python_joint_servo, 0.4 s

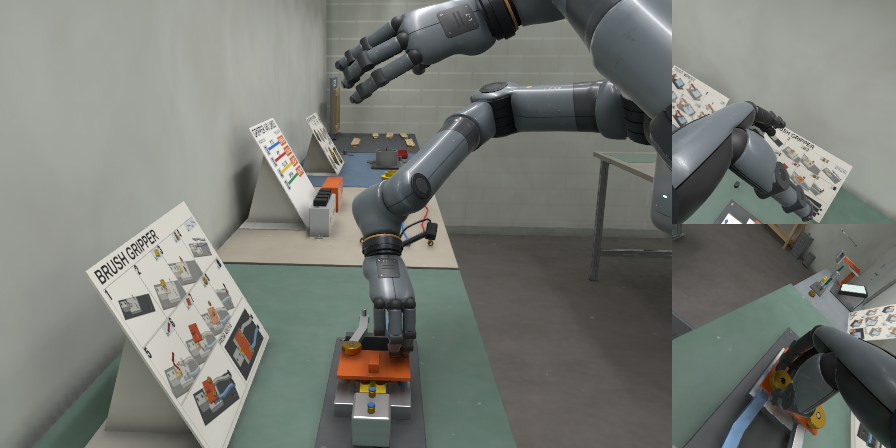R joints 68 64 -83 106 113 -45 -54, 505 -108 83, -1 -2 -100, -8 100 -2, 21, tips 16 27 123, 25 66 125, 6 65 125, -13 40 63. L joints 77 57 -33 119 -127 89 -54, 539 2 501, 48 -68 -55, -80 -60 4, 96, tips 17 13 122, 29 -106 123, 6 -107 125, -18 -107 121. Torso joints 685. Base. Camera 599 853 505, 0 -97 -23, -100 0 0
right.servo_j([1.195, 1.118, -1.450, 1.856, 1.977, -0.791, -0.939])
right.gripper.move(0.021)
right.move_thumb(0.016, 0.027, 0.123)
right.move_index(0.025, 0.066, 0.125)
right.move_middle(0.006, 0.065, 0.125)
right.move_ring(-0.013, 0.040, 0.063)
left.servo_j([1.337, 0.999, -0.583, 2.073, -2.216, 1.546, -0.946])
left.gripper.move(0.096)
left.move_thumb(0.017, 0.013, 0.122)
left.move_index(0.029, -0.106, 0.123)
left.move_middle(0.006, -0.107, 0.125)
left.move_ring(-0.018, -0.107, 0.121)
torso.move(0.685)
base.move(0.000, 0.000, 0.000)

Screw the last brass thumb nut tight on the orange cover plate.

right.servo_j([1.281, 1.241, -1.716, 2.090, 1.287, -0.429, 0.084])
right.gripper.move(0.006)
right.move_thumb(0.019, 0.045, 0.118)
right.move_index(0.024, 0.055, 0.122)
right.move_middle(0.006, 0.056, 0.121)
right.move_ring(-0.013, 0.040, 0.059)
left.servo_j([1.342, 0.994, -0.586, 2.068, -2.217, 1.549, -0.946])
torso.move(0.684)
